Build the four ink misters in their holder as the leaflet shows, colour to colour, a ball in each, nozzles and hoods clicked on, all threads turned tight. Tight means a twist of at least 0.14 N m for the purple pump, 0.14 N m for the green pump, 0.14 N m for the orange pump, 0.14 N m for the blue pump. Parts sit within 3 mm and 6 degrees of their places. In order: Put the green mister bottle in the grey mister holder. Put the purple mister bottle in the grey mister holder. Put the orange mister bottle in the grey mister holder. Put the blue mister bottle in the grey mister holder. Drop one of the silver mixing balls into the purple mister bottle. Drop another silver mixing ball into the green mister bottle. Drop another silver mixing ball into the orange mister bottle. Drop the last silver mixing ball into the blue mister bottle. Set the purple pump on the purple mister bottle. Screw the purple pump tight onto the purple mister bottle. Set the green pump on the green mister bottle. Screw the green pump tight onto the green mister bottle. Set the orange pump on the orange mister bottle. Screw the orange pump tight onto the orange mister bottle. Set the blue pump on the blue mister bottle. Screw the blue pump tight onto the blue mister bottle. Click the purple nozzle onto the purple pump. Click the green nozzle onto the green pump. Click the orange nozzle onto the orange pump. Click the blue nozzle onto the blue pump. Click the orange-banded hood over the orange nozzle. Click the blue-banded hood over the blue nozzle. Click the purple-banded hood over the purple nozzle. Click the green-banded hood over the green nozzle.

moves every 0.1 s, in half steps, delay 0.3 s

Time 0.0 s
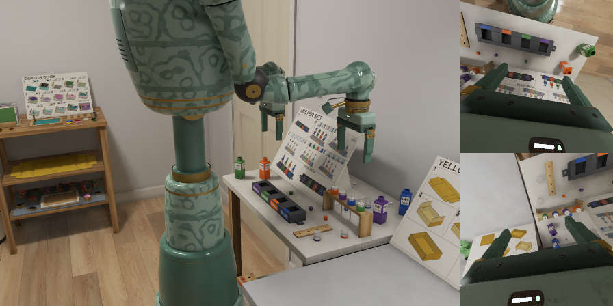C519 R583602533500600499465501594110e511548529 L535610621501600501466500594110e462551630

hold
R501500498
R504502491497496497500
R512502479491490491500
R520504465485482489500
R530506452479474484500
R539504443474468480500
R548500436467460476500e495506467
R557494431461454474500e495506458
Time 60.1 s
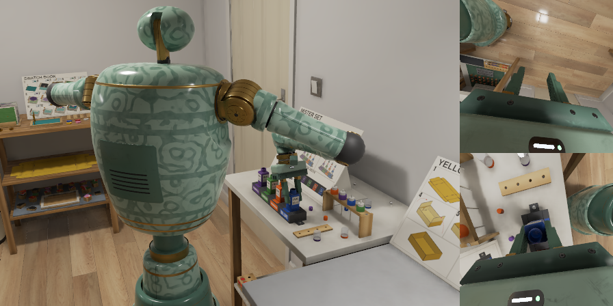C519 R547656569512594469406500465033e576593524 L399628681500600500465500594046e340571638

hold
R499500498500500500513
hold
hold
hold
R500492500
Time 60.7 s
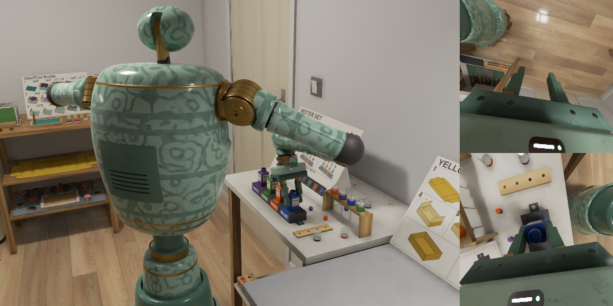C519 R547656569512594469406500465046e576593524 L399628681500600500465500594046e340571638

R500480500
R502464499
R500452500
R499448498
R499454498
R500464513501498502500e505492509
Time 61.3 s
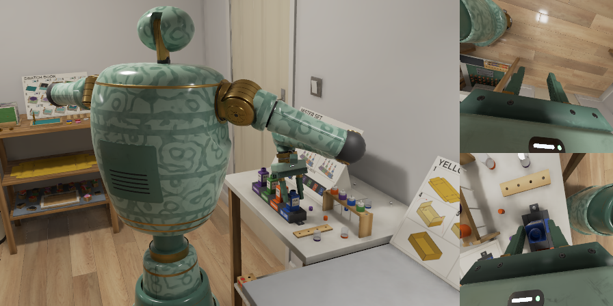C519 R547650569512594469406500465046e578589525 L399628681500600500465500594046e340571638

R500474536505494502500
R495476563510490505500
R489472589515486507500
R483468602518482508500
R475466607519480510500
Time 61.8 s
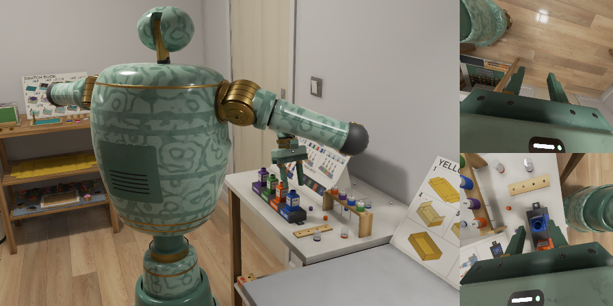C519 R547640576511596473408500461046e579588530 L399628681500600500465500594046e340571638

R466466608519480510500
R459470606519480510500
R457472600519482510500
R458476591516484509500
R464480572512486509500e480500556
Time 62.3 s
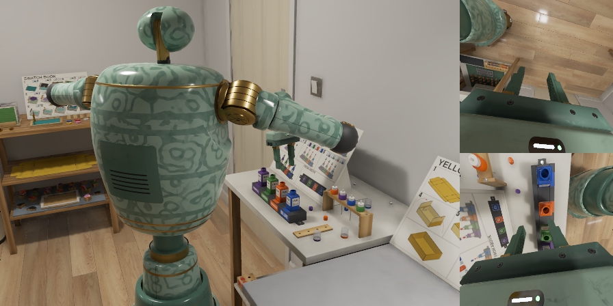C519 R542633602506599489415499447046e576592551 L399628681500600500465500594046e340571638

R475486547508490505500e488494536
R488492526
R495498510
hold
R499500498
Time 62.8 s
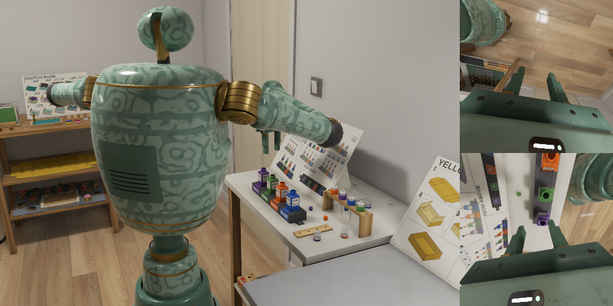C519 R533628622500600499422500437046e571592564 L399628681500600500465500594046e340571638

hold
B500501499
B502504496
B505509492
B507514487
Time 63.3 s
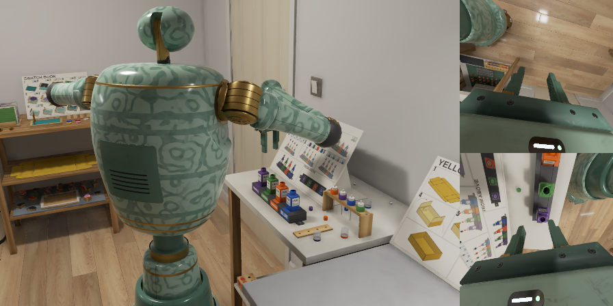C519 R533628622500600500422500437046e571593564 L399628681500600500465500594046e340571639

B510519482
B513523478
B515527474
B517531470
B519536466
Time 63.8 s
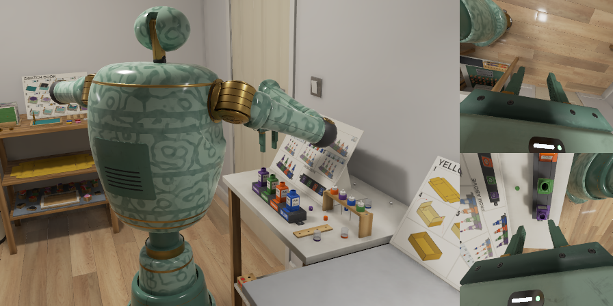C519 R531628624500600500419500441046e566593565 L400628691500600500470500595046e339571652

B522540462
B524543459
B526547455
B527549454
B529552450
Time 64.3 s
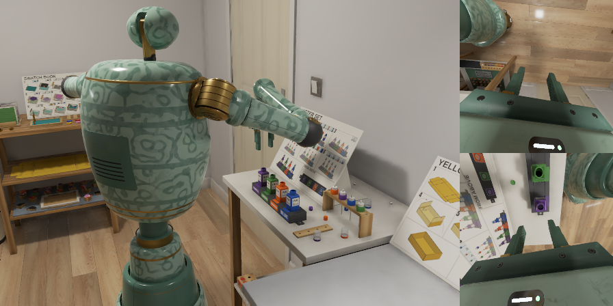C519 R527628631500600500411500454046e554593567 L408628716500600500484500599046e341571683

B530554448
B532555447
B533557445
B532557445
B534559443
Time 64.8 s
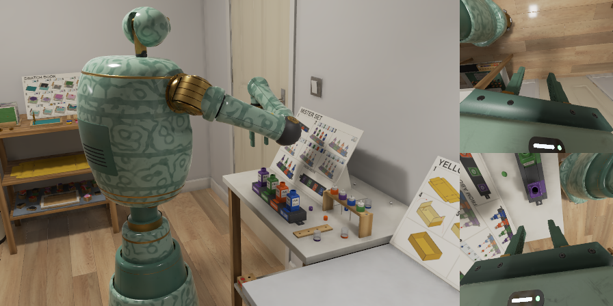C519 R523628642500600500404500472046e538593573 L422628748500600500503500600046e350571726

B533558444
B533558444
B534558444
B533558445
B532557445
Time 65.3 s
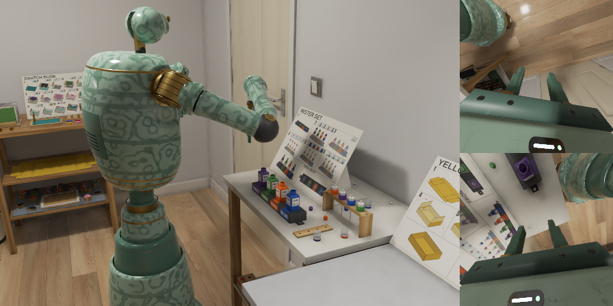C519 R521628653500600500400500492046e521593583 L444628778500600500524500597046e370571772

B530554448
B530552450
B528550452
B526546455
B525545457
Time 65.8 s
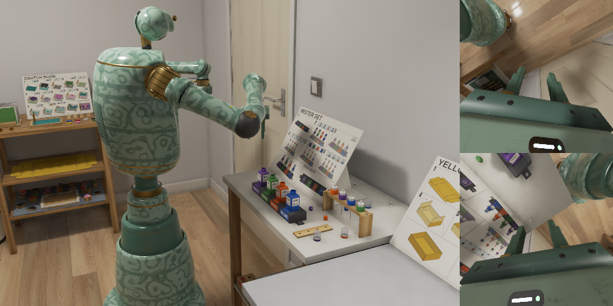C519 R522628664500600500401500512046e508593596 L471628801500600500543500590046e397571811

B522540462
B521538464
B518533469
B516529472
B514525476
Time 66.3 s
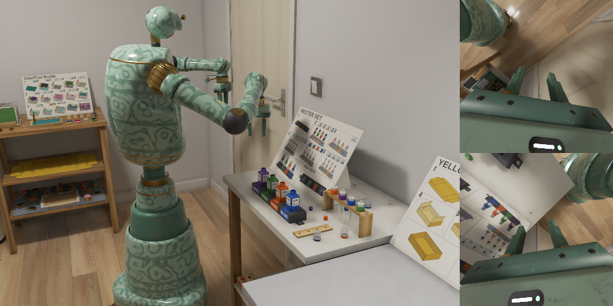C519 R524628672500600500404500526046e500593607 L494628816500600500555500583046e423571836

B511521481
B508516485
B505511489
B503506494
hold
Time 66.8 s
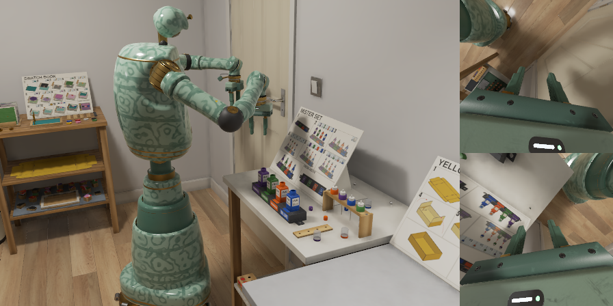C519 R525628676500600500406500534046e496593613 L506628822500600500562500579046e438571849

hold
hold
hold
hold
R500504500e506482491 L500504500
R500516500e516456479 L500518500e502522500
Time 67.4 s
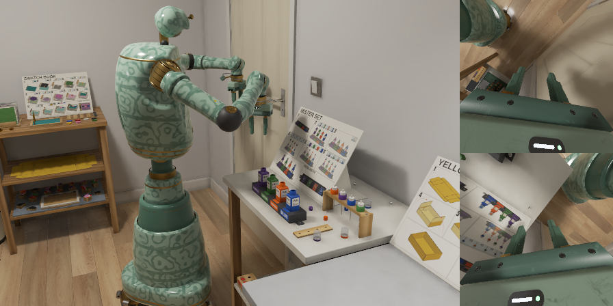C519 R525628676500600500406500534046e495593614 L507628822500600500562500578046e440571850

R500532500e523454474 L500534500e502542500
R500542500e522470480 L500542500e502552502
R500538500e517482485 L500538500e502548502
R498522500e512482492 L498524500e500532502
Re507478495 L498506500e500512500
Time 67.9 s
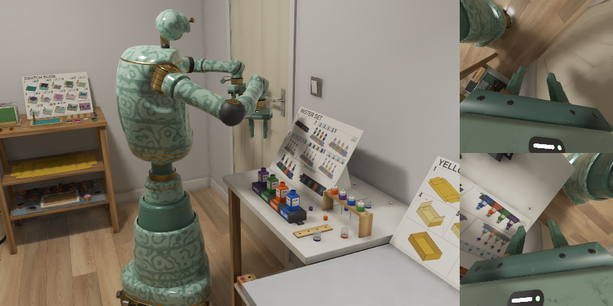C519 R525636676500600499406500534046e499585610 L507636822500600500562500578046e440579850

Le500504500
hold
hold
hold
R506518499500514500486
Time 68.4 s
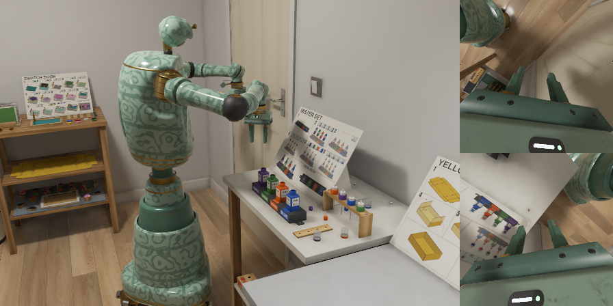C519 R525637676500600500406500534046e501582609 L507637822500600500562500578046e440583851

R517540497500528500500
R529558496500544500500
R536568493500554500500
R528574493500554498500
R515570495502550498500
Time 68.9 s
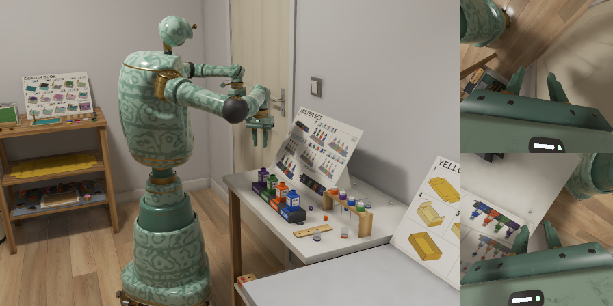C519 R530647676499600499417500556032e501585610 L507637822500600500562500578046e440583851

R506550499502536498500
R502530500500522498500
R500514500500510498500
hold
R500500498500500500500
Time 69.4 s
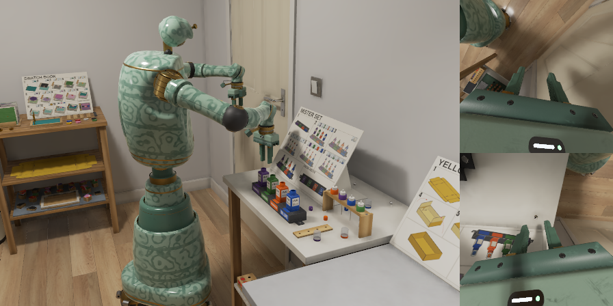C519 R533660675500600500440500580032e501592612 L507637822500600500562500578046e440583851

hold
R498498500
hold
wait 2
R498510498
R495522495
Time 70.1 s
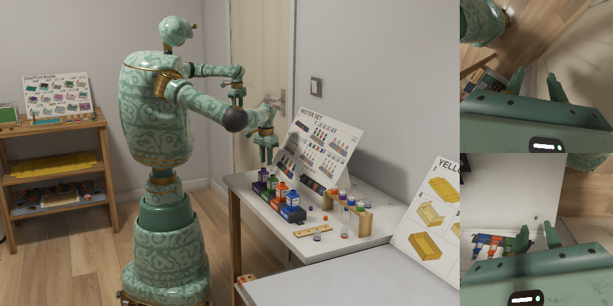C519 R533661675500600500441500581032e500593612 L507637822500600500562500578046e440583851

R493526495
R495526497
R498524498
R500522500
R500516500
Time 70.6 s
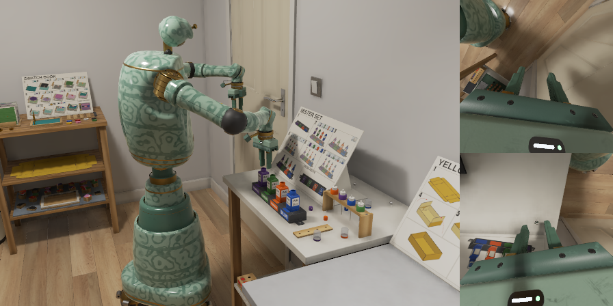C519 R532667674500600500441500581032e499595612 L507637822500600500562500578046e440583851

R498510500
R498506500
hold
hold
hold
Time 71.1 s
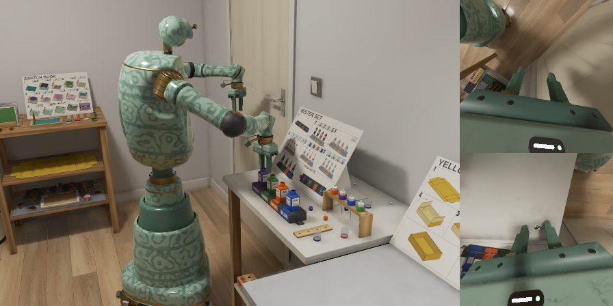C519 R532670674500600500441500581032e499597612 L507637822500600500562500578046e440583851

R500498500500500500468
hold
hold
hold
R498492500
R498482500
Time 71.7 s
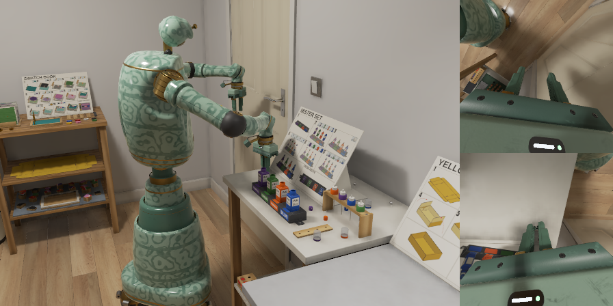C519 R532670674500600500441500581010e499597612 L507637822500600500562500578046e440583851

R499460494 L498498500
R498432481
R496418460
R494416438
R494428417
R493440403
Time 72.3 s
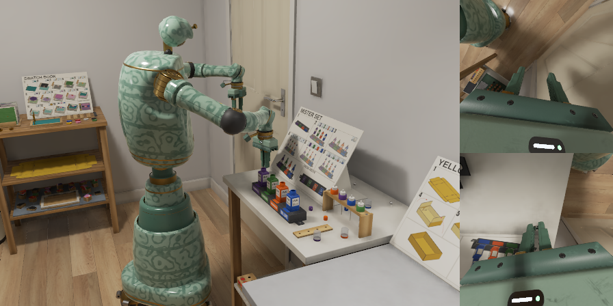C519 R531659671501600500441500581009e498590607 L507637822500600500562500578046e440583851

R490452396
R491464392
R491474390
R493484393
R493498411
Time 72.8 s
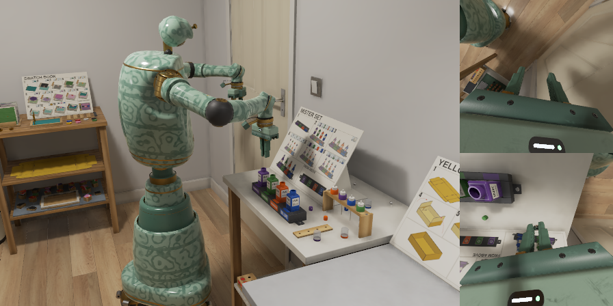C519 R529643648500600500441500581009e482580590 L507637822500600500562500578046e440583851

R496510440
R496512467
R498506487
hold
R500500500
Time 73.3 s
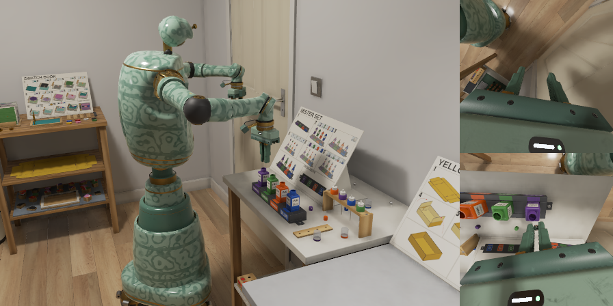C519 R527642625500600500441500581009e470577583 L507637822500600500562500578046e440583851

hold
hold
hold
R492510498
R487520495
R489518496
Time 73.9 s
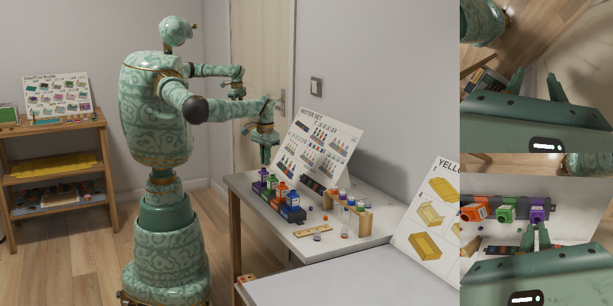C519 R527642625500600500441500581009e470577583 L507637822500600500562500578046e440583851

R496510499
hold
hold
hold
R498500500500500500514 L500500500500500500497
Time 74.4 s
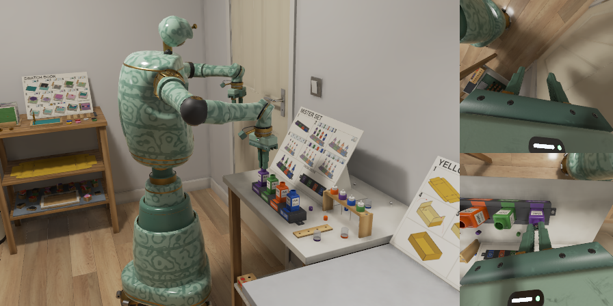C519 R526646624500600500441500581009e468577583 L507637822500600500562500578046e440583851

hold
hold
R500498500
L499498496
R500490500 L506498481496502499500
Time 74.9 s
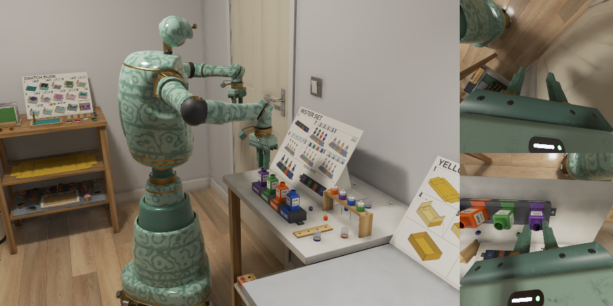C519 R525646624500600500441500581023e468577583 L507637822500600500562500578043e440583851

R500482500 L516500460491502496500
R502468500 L529500434485504493500
R504456501 L538500412481506492500
R506460501 L543498398479508492500
R507472504 L543498394477506491500
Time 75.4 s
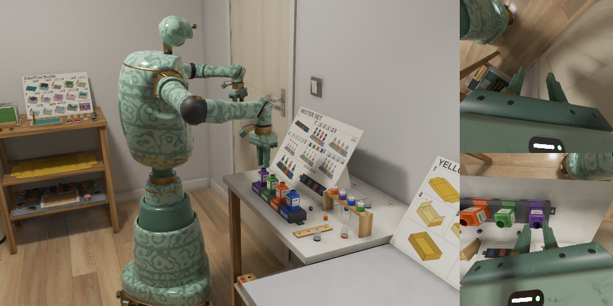C519 R526641624500600500441500581023e468576583 L511638811503600492564504577043e444585849

R505484503 L545498395475506493500
L545500395475508493500
L543498394475508493500
L543498394475506493500
L544498392475506493500
